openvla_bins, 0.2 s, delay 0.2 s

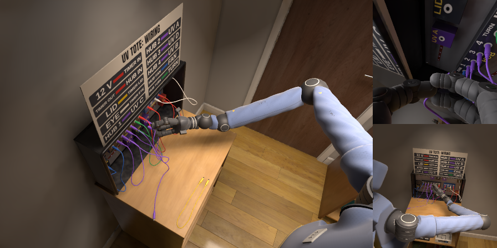R -151 18 1071, -91 12 -40, -32 42 85, 0, tips 0 -8 159, 15 2 158, -15 5 159. Base. Camera 1132, 7 -61 -79

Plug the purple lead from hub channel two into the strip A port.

103 122 117 131 126 134 1 128 128 128 128 128 128 128 128 128 128 128 128
